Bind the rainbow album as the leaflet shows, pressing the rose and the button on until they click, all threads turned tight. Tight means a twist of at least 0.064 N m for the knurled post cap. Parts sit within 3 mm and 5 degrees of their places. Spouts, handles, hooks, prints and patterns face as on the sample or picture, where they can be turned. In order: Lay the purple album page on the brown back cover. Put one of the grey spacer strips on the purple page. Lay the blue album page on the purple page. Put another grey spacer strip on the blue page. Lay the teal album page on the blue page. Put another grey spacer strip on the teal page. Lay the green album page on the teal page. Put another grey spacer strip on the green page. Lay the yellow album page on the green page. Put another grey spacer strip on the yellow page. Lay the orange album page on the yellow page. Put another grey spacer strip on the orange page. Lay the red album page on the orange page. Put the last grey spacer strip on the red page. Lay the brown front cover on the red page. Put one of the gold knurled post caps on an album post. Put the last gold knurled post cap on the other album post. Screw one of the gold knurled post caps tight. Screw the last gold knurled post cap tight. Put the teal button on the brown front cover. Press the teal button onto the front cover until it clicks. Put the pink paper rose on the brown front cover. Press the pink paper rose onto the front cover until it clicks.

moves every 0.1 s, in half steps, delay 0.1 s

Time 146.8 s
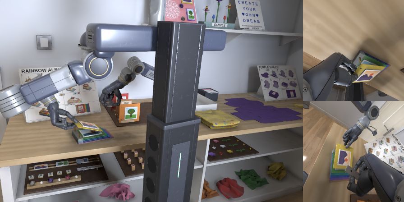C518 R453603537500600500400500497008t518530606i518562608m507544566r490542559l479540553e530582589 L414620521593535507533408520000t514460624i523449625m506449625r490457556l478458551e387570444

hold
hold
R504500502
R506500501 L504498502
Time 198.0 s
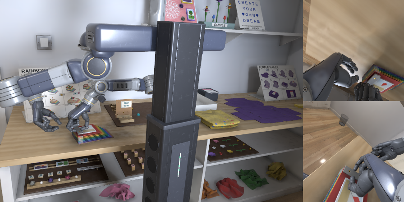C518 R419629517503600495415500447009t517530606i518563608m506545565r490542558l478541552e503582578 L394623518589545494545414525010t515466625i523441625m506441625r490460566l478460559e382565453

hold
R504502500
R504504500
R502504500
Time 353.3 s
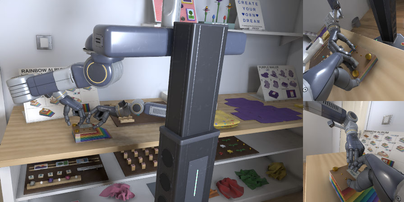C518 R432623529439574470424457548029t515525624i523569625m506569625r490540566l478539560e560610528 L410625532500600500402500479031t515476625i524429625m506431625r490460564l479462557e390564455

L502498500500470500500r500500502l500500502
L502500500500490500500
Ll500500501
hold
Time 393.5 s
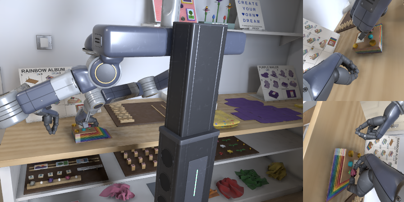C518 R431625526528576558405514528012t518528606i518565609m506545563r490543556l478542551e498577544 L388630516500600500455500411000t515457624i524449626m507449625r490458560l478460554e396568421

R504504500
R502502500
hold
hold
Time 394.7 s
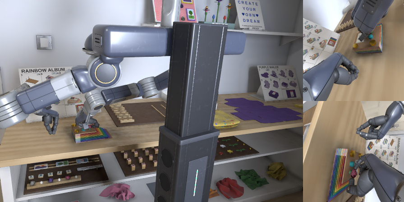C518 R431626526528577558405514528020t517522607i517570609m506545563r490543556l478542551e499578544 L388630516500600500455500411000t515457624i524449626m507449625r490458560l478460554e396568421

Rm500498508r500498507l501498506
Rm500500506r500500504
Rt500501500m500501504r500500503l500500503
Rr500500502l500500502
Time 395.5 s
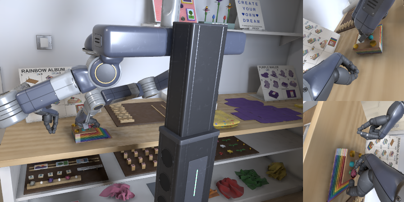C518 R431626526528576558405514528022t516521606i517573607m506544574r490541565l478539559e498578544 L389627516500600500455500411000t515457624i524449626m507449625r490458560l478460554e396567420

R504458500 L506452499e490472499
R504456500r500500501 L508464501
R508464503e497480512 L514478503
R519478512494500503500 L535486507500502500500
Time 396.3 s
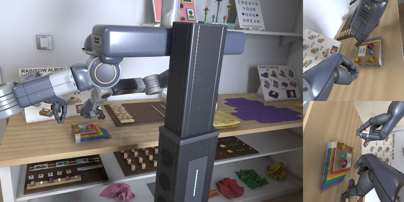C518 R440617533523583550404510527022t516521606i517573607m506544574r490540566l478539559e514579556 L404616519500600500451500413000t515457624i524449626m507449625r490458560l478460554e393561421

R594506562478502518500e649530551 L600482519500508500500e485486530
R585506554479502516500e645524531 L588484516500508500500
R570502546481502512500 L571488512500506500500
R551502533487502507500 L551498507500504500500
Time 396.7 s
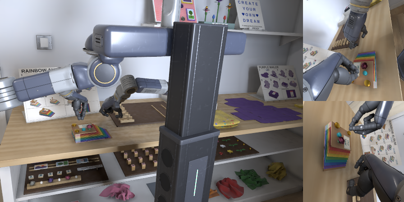C518 R459619545512593535404502527022t516521606i517573607m506544574r490540566l478539559e545584564 L424612523500600500446500416000t515457624i524449626m507449625r490458560l478460554e390558428

R534502523492502505500 L535510507
R517500512496502502500 L518520504500502500500
R506500503 L506526499
R502500500 L502516498
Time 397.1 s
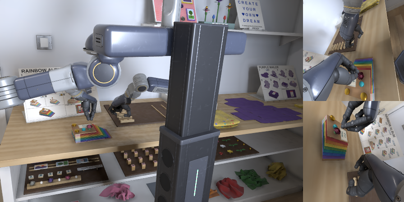C518 R465619549509595530404500528022t516521606i517573607m506544574r490540566l478539559e554585563 L430615524500600499445499417000t515457624i524449626m507449625r490458560l478460554e390560431

L502504498
hold
hold
L502510500502500500500
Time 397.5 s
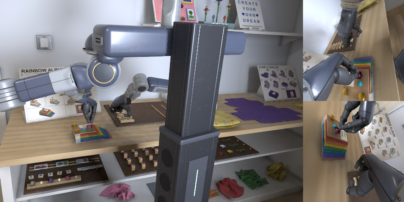C518 R465620549509595530404500528022t516521606i517573607m506544574r490540566l478539559e553585563 L430616524500600499445499417000t515457624i524449626m507449625r490458560l478460554e390561430

L502522502
L502522500
L502516500
L502518498t502479491i497511495m499509495r500501501l501500501
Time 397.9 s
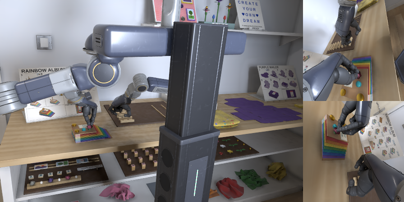C518 R465619549509595530404500528022t516521606i517573607m506544574r490540566l478539559e553585563 L431620524500600501445501417000t515457624i524449626m507449625r490458560l478460554e391563430

L502522500t506462478i494520490m498518489r500501500l501500500
L500528500t509454467i492524485m497522484r500500498l500499498
L500532502i492523486l500499498
L500534502498502500500t508457469i493522487m498518487r500499497l500499498
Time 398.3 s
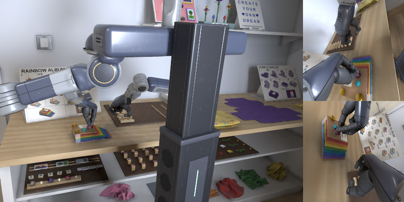C518 R465619549509595530404500528022t516521606i517573607m506544574r490540566l478539559e553585563 L431620524500600501445501417000t515454623i524452625m506453623r490459559l478459554e392564430

L500532500t507460472i493520488m498517489l500499498
Lt506463476i494518490m499515490r500499498
Lt506465478i494517491m499514491r500499499
L498528498498500500500t506466479i495516491l500500501
L498512498t504478488i497508495m500506496r500501502l501501502e498496500
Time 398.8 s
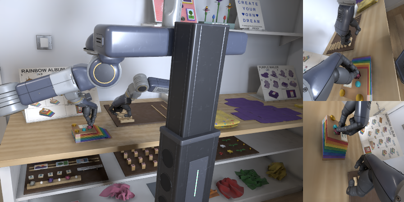C518 R465619549509595530404500528022t516521606i517573607m506544574r490540566l478539559e553585563 L431620524500600501444501417000t515453622i524452625m505452623r490457556l478458551e392564430

L498492498t501503499i500492500m501490501r500502506l501501503
L492474499t500522502i501484501m501480502l500501504
L484460495t500524503i500484501m500482502l500501503
L463468487i500486501r500500502
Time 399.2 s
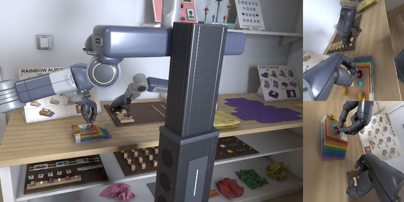C518 R465620550509595530404501528022t516521606i517573607m506544574r490540566l478539559e553586563 L428616524500600500444500417017t515468624i524438625m506435625r490459562l478460556e391561430

L440484483r500500502l500500502
L420496483r500500502e508498473
L406500483m500499500r500500502e506496479
L412498482r500500502l501500501
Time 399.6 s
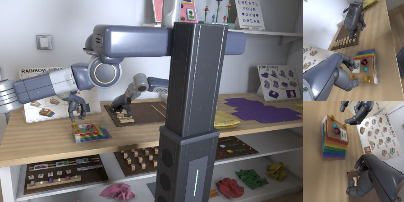C518 R465619549509595530404500528022t516521606i517573607m506544574r490540566l478539559e553585563 L411614521500600500444501417031t515476624i524430626m506431625r490459564l478460558e392560423

L428498484
L449498489
L465498493l500501501
L484498497
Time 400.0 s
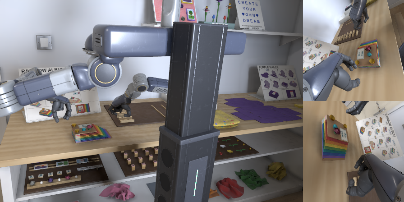C518 R465619549509595530404500528022t516521606i517573607m506544574r490540566l478539559e553585563 L398614518501600501444501417031t515477625i524430626m506430625r490459566l479460558e393561422

L498500498
hold
hold
hold
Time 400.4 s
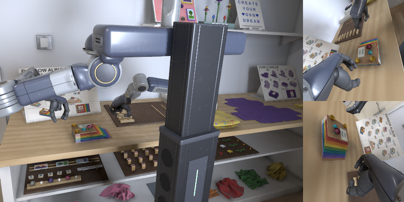C518 R465619549509595530404500528022t516521606i517573607m506544574r490540566l478539559e553585563 L398614518500600500444501417031t515477625i524430626m506430625r490459566l478461559e393561422

hold
hold
hold
hold
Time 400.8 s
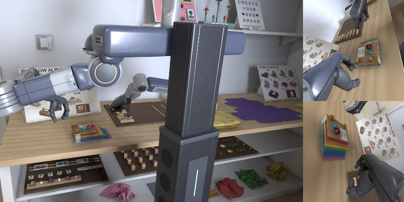C518 R465619549509595530404501528022t516521606i517573607m506544574r490540566l478539559e553585563 L398614518500600500444500417031t515477625i524430626m506430625r490459566l478461559e393561422

done
